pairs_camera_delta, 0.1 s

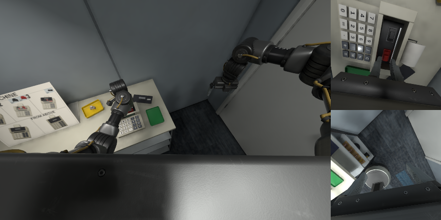R 316 -97 749, 0 48 88, 100 1 0, 110. L -239 -16 832, 0 48 88, -38 -81 44, 24. Camera 1604, 0 -48 -88

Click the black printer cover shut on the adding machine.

R: position x=+0 y=+0 z=+0 | L: position x=+6 y=-32 z=-35 rotation rx=+0.0 ry=+0.5 rz=+0.9 grip=+5
